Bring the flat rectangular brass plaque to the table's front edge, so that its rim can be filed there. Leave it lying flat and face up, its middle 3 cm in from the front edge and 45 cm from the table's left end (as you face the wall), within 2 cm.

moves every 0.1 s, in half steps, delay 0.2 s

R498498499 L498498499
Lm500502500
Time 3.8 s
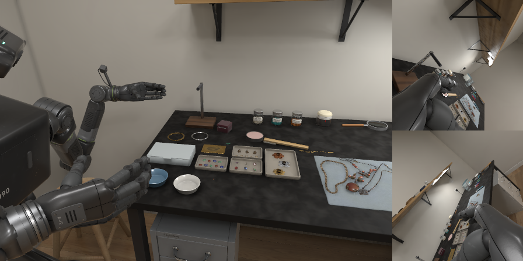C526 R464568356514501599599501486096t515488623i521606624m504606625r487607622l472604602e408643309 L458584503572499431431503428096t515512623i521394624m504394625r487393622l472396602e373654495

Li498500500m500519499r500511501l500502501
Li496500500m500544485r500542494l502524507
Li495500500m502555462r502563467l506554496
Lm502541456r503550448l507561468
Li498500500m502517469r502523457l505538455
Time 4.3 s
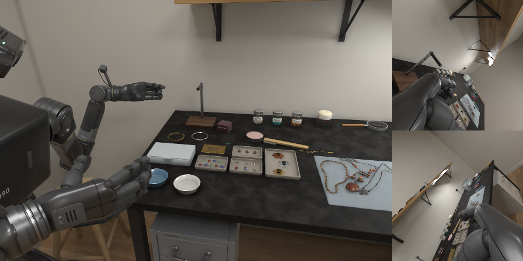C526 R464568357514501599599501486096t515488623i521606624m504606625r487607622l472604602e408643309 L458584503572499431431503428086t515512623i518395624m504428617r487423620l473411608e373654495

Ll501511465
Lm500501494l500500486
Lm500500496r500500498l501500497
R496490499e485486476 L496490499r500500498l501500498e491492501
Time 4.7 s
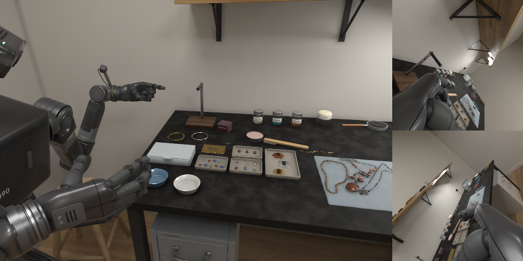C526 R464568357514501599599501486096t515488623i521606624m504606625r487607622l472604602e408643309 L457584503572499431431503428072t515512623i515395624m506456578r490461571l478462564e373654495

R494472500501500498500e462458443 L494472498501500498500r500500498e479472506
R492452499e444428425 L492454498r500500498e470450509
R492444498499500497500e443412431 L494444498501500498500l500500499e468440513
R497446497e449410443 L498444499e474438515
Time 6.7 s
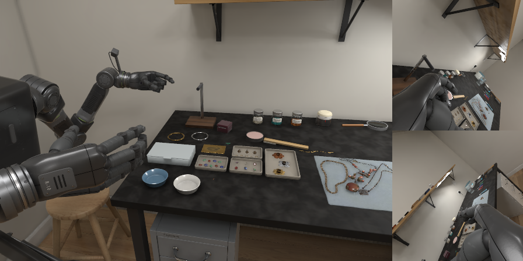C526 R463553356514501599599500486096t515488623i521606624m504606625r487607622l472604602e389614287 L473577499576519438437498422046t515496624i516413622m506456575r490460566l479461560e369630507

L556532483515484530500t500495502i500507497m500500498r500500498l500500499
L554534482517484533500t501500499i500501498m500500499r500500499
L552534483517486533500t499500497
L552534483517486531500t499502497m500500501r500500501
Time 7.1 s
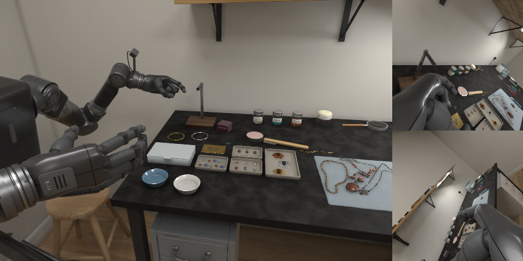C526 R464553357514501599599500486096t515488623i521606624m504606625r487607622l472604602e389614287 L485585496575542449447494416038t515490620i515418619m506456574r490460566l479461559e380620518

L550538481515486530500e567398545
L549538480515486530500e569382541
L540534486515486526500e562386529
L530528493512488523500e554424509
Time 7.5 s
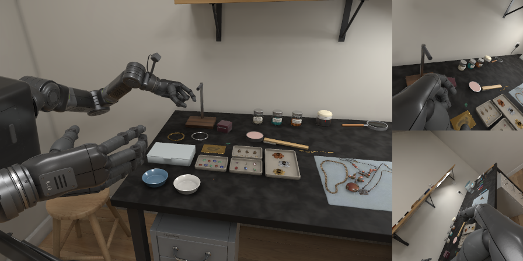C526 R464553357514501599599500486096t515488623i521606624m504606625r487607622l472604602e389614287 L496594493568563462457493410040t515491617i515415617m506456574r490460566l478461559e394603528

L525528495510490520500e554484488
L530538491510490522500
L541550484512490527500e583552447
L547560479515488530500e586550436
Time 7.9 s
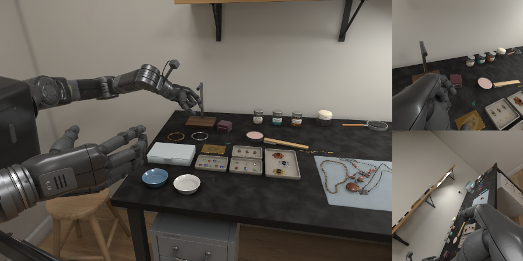C526 R464553357514501599599500486096t515488623i521606624m504606625r487607622l472604602e389614287 L502601493560576474466495406040t515491617i515415617m506456574r490460566l478461559e406587530

L544568481517488531500
L535574482515488526500
L527570488511492518500
L515560494506496508500
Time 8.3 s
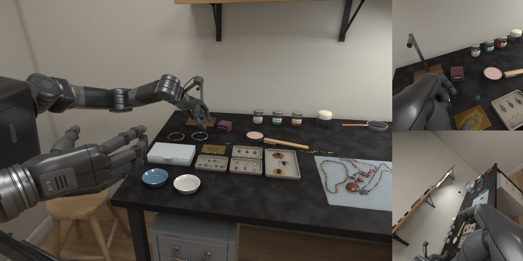C526 R464553356514501599599500486096t515488623i521606624m504606625r487607622l472604602e389614287 L511615490543589487475498403041t515491617i515415617m506456574r490460566l478461559e422597518

L507548498
L500530500500498500500
L498512499
hold
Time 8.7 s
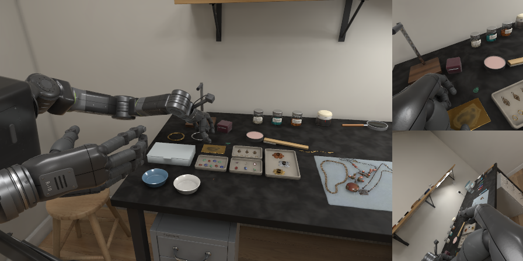C526 R464553356514501599599500486096t515488623i521606624m504606625r487607622l472604602e389614287 L514627489538592491478500403041t515491617i515415617m506456574r490460566l478461559e427603512

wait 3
L498496499
L496494499
hold
hold
L498496499
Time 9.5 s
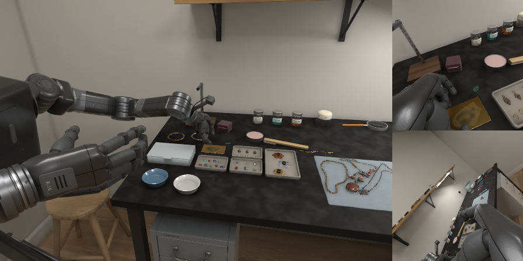C526 R464553356514501599599500486096t515488623i521606624m504606625r487607622l472604602e389614287 L514628489538592491478500402041t515491617i515415617m506456574r490460566l478461559e427604511

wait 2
L501500498
L501504498
L503508497
L503508497
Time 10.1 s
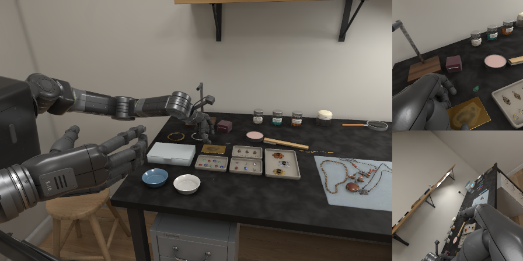C526 R464553356514501599599500486096t515488623i521606624m504606625r487607622l472604602e389614287 L514628489538592491478500402041t515491617i515415617m506456574r490460566l478461559e427604511

L503508497
L503508497
L503508497
L503508497501500498500
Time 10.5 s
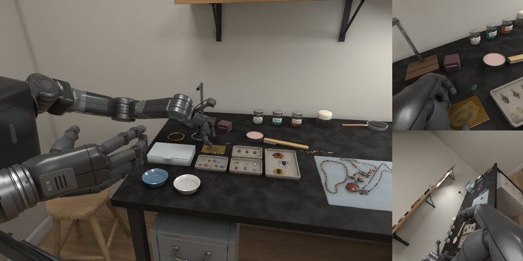C526 R464553356514501599599500486096t515488623i521606624m504606625r487607622l472604602e389614287 L515630488538592491478500402041t515491617i515415617m506456574r490460566l478461559e427605511

L501508496
L501510498
L501510498
L501510498
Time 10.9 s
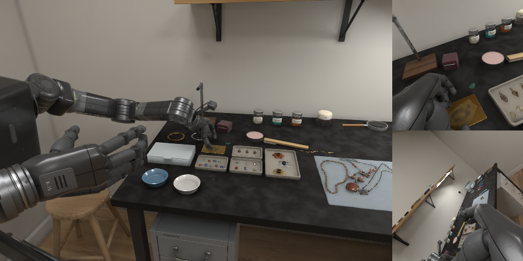C526 R464553356514501599599500486096t515488623i521606624m504606625r487607622l472604602e389614287 L516632488539592492478500402041t515491617i515415617m506456574r490460566l478461559e427606510

L501508498
L501508498e502498501
L501508498
L500508500
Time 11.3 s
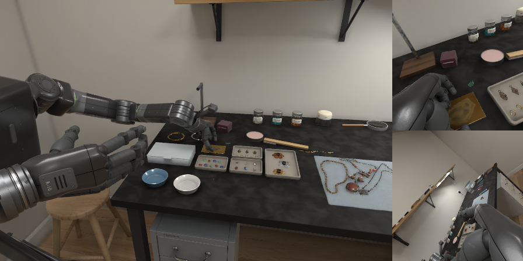C526 R464553356514501599599500486096t515488623i521606624m504606625r487607622l472604602e389614287 L516635487539592491478500402041t515491617i515415617m506456574r490460566l478461559e427607509

L498510499
L498510499
L498510499
L498498499
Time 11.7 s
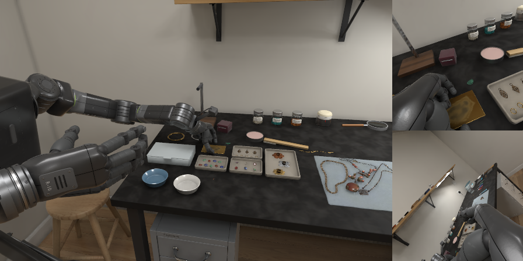C526 R464553356514501599599500486096t515488623i521606624m504606625r487607622l472604602e389614287 L517637487539592492478500402041t515491617i515415617m506456574r490460566l478461559e427607509

hold
hold
hold
hold
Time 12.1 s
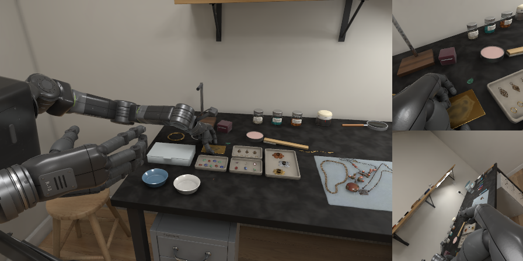C526 R464553356514501599599500486096t515488623i521606624m504606625r487607622l472604602e389614287 L516638487539592491478500402041t515491616i515415617m506456574r490460566l478461559e427607509

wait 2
L498500499
L498504499t500499498i500501499
L498506499t500496500i500504500m500500499r500500499
L497508501t500492500i500508499m500500497r500500497l501500498
L499508502t500488499i501512498
L499510502t500483497i501515496m500500497r500500497l501500497
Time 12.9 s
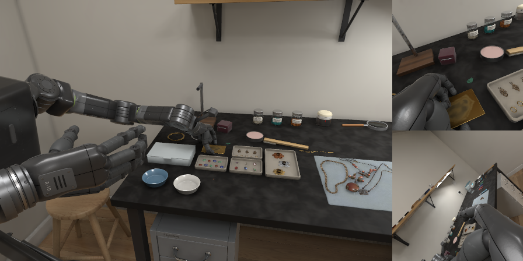C526 R464553356514501599599500486096t515488623i521606624m504606625r487607622l472604602e389614287 L516638487539592491478500402038t516490615i515418617m506456574r490460566l478461559e427607509

L499512502t500482496i502515495m500500497r500500497
L499514502t500481496m500500497r500500497l501500498
L497516501m500500497r500500497l500500498
L497516501t500480496i502515495m500500497r500500497l500500498
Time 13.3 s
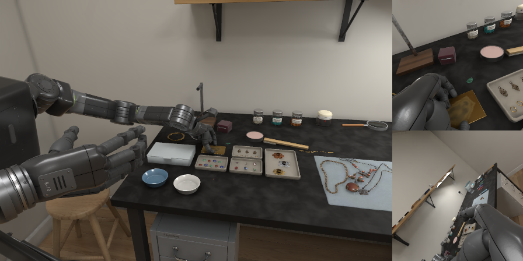C526 R464553356514501599599500486096t515488623i521606624m504606625r487607622l472604602e389614287 L516638487540591491478500402032t517487615i516423615m506456570r490460562l479461556e426607509

Lm500500497l500500498
L499514502m500500497r500499498l500499498
L499504502
L499488502t500480496i502516495m500499498r500499498l500499499
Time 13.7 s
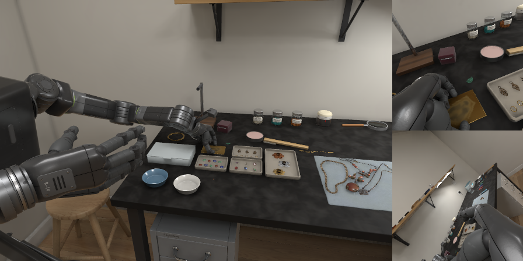C526 R463553356514501599599500486096t515488623i521606624m504606625r487607622l472604602e389614287 L516639487540591491478500402033t517487614i516423615m506456566r490460559l479461553e426608509

L499470502
L497452501
L496460499i502517494m500500499r499499499l500499499
hold
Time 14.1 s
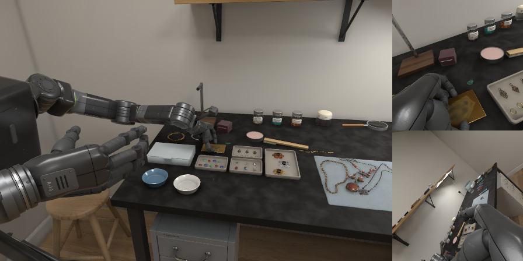C526 R464553357514501599599501486096t515488623i521606624m504606625r487607622l472604602e389614287 L517636487539592491478500402033t516487614i516422615m506455563r490459557l478459552e427607509

L499496497
Lr500498499
hold
L501492492
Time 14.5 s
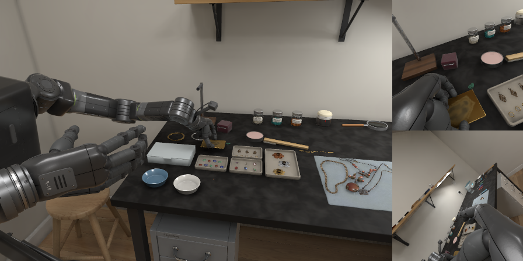C526 R464553356514501599599500486096t515488623i521606624m504606625r487607622l472604602e389614287 L516632487539592492478500402033t516487614i516422615m506455563r490458556l478458551e428606509

L505482478
L511474459
L517474442
L524476428500502500500e546500448
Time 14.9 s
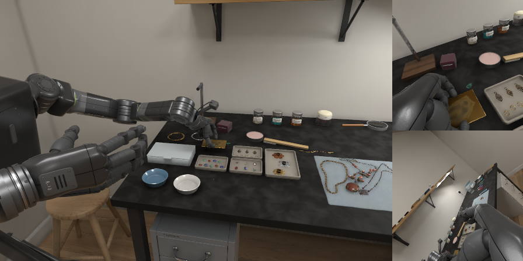C526 R464553356514501599599500486096t515488623i521606624m504606625r487607622l472604602e389614287 L517630485539592492478500402033t516487614i516422615m506455563r490457556l478458551e429606508

L528478414500504500500e550498438
L530480407500504500500e550498430
L529486404500504500500e548498425
L530488402500506500500
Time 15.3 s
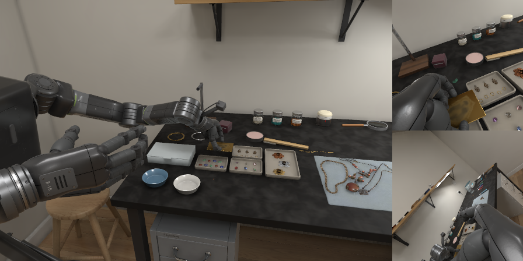C526 R464553356514501599599500486096t515488623i521606624m504606625r487607622l472604602e389614287 L523626469539592491477500403033t516487614i516422615m506455563r490457556l478458551e438606498

L530490402501506498500
L530492402501506498500
L532496403498506499500
L531498405498506499500
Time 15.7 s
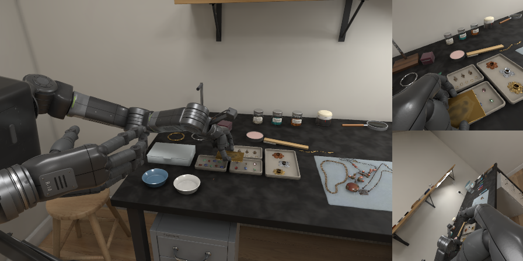C526 R464553356514501599599500486096t515488623i521606624m504606625r487607622l472604602e389614287 L528625452538592490474500404033t516487614i516422615m506455563r490457556l478458551e447605482

L529502404500506500500e525478416
L529504404501506498500e522474414
L531506405e519472409
L530512407498504499500
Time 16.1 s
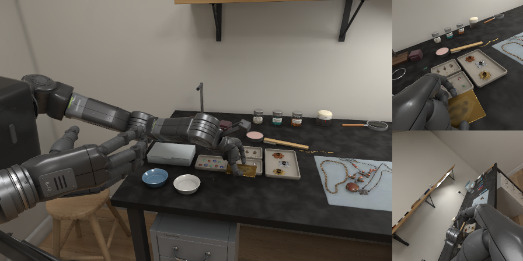C526 R464553356514501599599500486096t515488623i521606624m504606625r487607622l472604602e389614287 L536625430537592488469500405033t516487614i516422615m506455563r490457556l478458551e453603465

L529518411498504499500
L524522420
L519528428500502500500
L514532450e493464426
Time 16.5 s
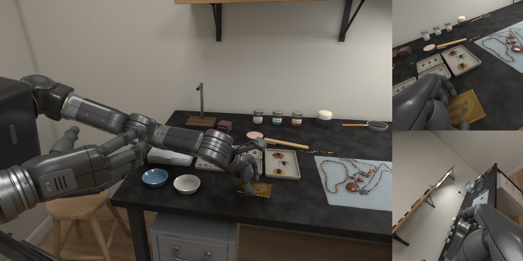C526 R464553356514501599599500486096t515488623i521606624m504606625r487607622l472604602e389614287 L542629410537592486467500406033t516487614i516422615m506455563r490457556l478458551e456597446

L510534470e492468447
L506530489499500497500e495482471
L501522498e496494486
L497514501e498498493
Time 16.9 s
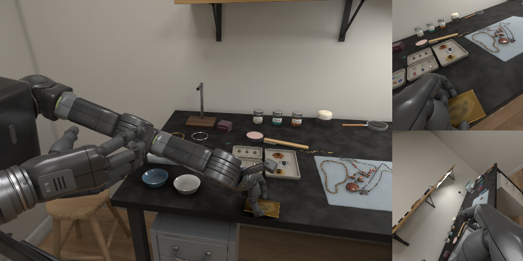C526 R464553356514501599599500486096t515488623i521606624m504606625r487607622l472604602e389614287 L545636401537592487466500406033t516487614i516422615m506455563r490457556l478458551e454590430

L497508503e499496496
Le499496496
L497500503
hold
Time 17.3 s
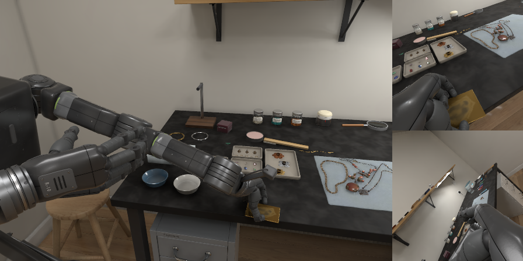C526 R464553356514501599599500486096t515488623i521606624m504606625r487607622l472604602e388614287 L546639400538592486466500406033t516487614i516422615m506455563r490457556l478458551e454589429

hold
L497498503t500490499i501509498
L497496503t499500500i499500500
L497492503t500501502i500499502
L497488503t500502503i500498503e508490502
L499482502500500500500m500500501e507484504
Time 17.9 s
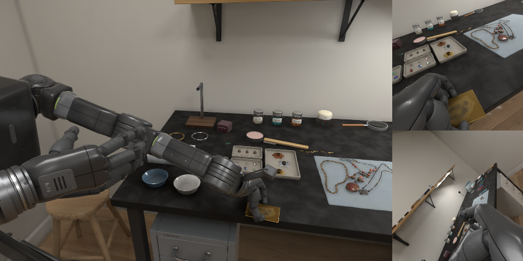C526 R464553356514501599599500486096t515488623i521606624m504606625r487607622l472604602e388614287 L546639400538592486466500406033t516487614i515422615m506455563r490457556l478458551e454589429

L499476504t500503503i500496503m500501505r500501502l500501501e507484504
L495470503t499506506i499489508m500502507r500502506l501502505e508484509
L494460504t500513507i500487507m500501507r500502504l500501504e509480518
L487452506t499518504i500483503m500500506r500501506l501502504e512482527
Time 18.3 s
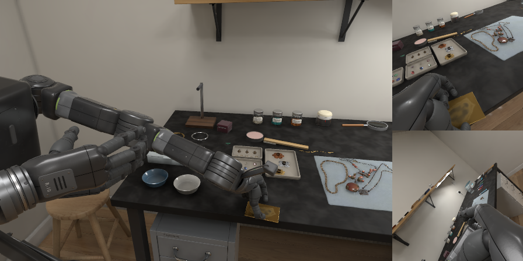C526 R464553356514501599599500486096t515488623i521606624m504606625r487607622l472604602e389614287 L546635400538592486466500406038t516490618i515418620m506456566r490458557l478459552e455587431

L480446508t501516501i500486499m500499504r500501505l501502503
L471442512t501509499i500490498m500500503l501501503
L464444514t499505499
L459448516m500500501r500500501
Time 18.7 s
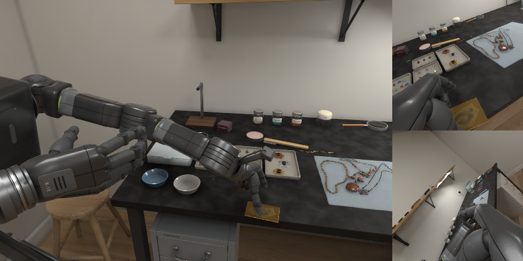C526 R464553356514501599599500486096t515488623i521606624m504606625r487607622l472604602e389614287 L543626401538592486466500406068t516510624i515397624m506456573r490460564l479462557e458584437

L457454515r500500501l500499501
L457462515
L462472515
L468478513
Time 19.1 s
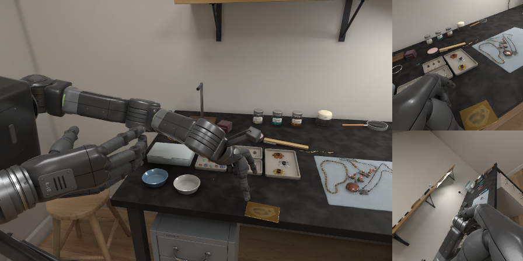C526 R464553356514501599599500486096t515488623i521606624m504606625r487607622l472604602e388614287 L535616404538591486466500406072t515512623i515395623m506457574r490460566l479461559e459583447

L475484511
L485490506
hold
L497498501
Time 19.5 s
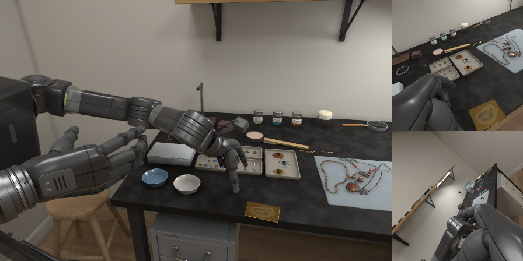C526 R464553356514501599599500486096t515488623i521606624m504606625r487607622l472604602e388614287 L530612406538592486466500406072t515512623i515395623m506457574r490460566l479461559e460584453

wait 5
L499498504
hold
L499498502
hold
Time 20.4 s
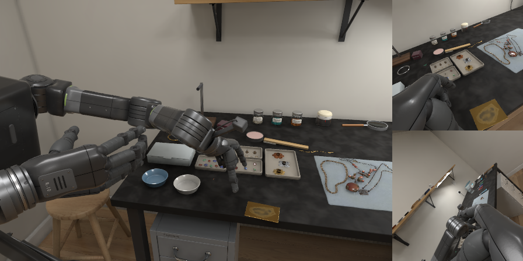C526 R464553356514501599599500486096t515488623i521606624m504606625r487607622l472604602e389614287 L529612406538592486466500406072t515512623i515395623m506457574r490460566l479461559e460584453

hold
hold
hold
hold
hold
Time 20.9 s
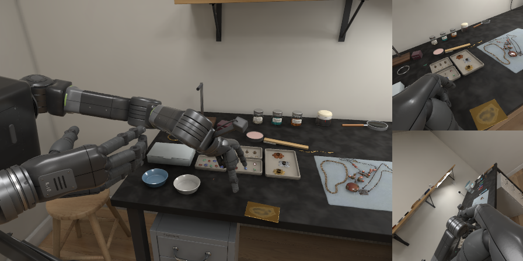C526 R464553356514501599599500486096t515488623i521606624m504606625r487607622l472604602e388614287 L529612406538592486466500406072t515512623i515395623m506457574r490460566l479461559e460584453

hold
hold
hold
hold
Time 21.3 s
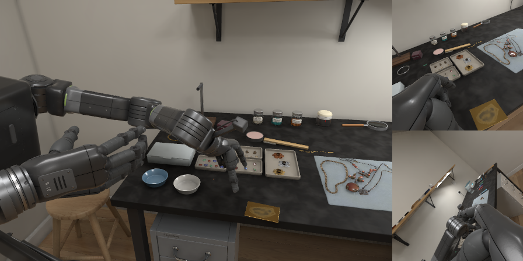C526 R464553356514501599599500486096t515488623i521606624m504606625r487607622l472604602e388614287 L529612406538592486466500406072t515512623i515395623m506457574r490460566l479461559e460584453

done
